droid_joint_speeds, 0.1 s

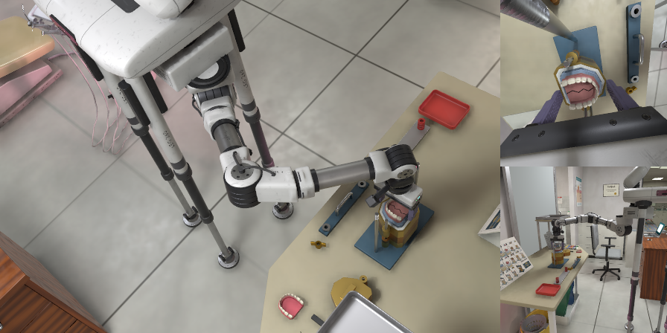R joints 31 101 -94 91 -79 87 -38, 776 139 945, 0 0 -100, -99 -12 0, 82. Torso joints 637. Base. Camera 1197 -423 2298, -50 23 -84, 65 74 -18

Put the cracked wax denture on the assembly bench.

[0.00, -0.01, -0.01, 0.00, -0.01, -0.01, 0.00, 0.25, 0.000, 0.000, 0.000, 0.00]
